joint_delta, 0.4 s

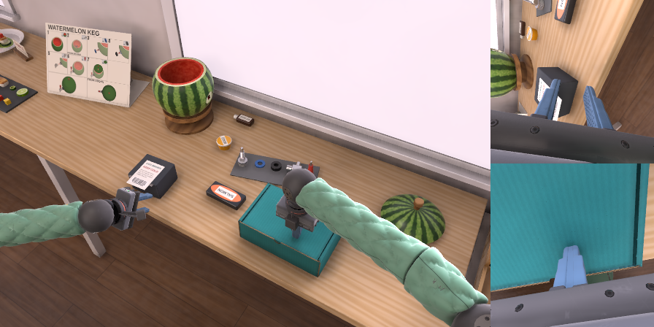R joints 108 30 -106 99 104 -81 70, 783 -42 95, 0 0 -100, -7 -100 0, 0. L joints 111 83 -110 136 47 -60 -25, 672 406 113, 78 -1 -63, -63 1 -78, 35. Torso joints 544. Base. Camera 136 -271 1095, 60 35 -72, 47 -88 -5

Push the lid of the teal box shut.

R498500500499501501498500 L487579528454554551376500 B500500500
